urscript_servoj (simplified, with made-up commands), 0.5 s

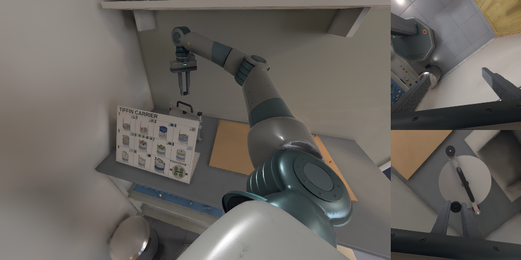R joints 101 56 -84 74 -88 106 -140, 651 -506 1130, 0 0 -100, 37 93 0, 25. L joints 62 127 -39 129 121 -100 12, 199 554 1193, 0 0 -100, 0 100 0, 128. Torso joints 727. Base. Head -45 41. Camera 113 -59 1460, 53 -53 -66, -70 -71 0
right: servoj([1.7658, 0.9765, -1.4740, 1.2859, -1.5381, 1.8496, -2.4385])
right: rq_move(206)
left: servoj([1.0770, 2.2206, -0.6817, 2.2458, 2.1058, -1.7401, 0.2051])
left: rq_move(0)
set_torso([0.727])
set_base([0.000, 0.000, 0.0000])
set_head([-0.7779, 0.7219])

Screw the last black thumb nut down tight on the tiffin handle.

right: servoj([1.7731, 0.7710, -1.4728, 1.0708, -1.5616, 1.8503, -2.7968])
right: rq_move(221)
left: servoj([1.0788, 2.2224, -0.6823, 2.2464, 2.1070, -1.7404, 0.2042])
set_base([0.000, 0.000, 0.0005])
